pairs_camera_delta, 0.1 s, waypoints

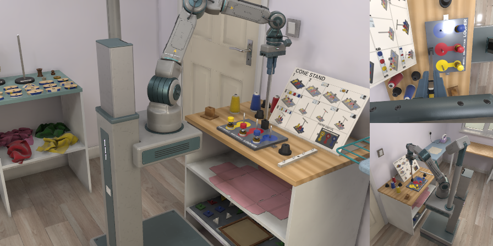R 381 -230 1758, -2 92 39, -84 19 -50, 8. Base. Camera 1524, 1 -92 -39

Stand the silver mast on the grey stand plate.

position x=-3 y=+4 z=+0 grip=-8 | base forward=+0 left=+0 turn_left=+0.0
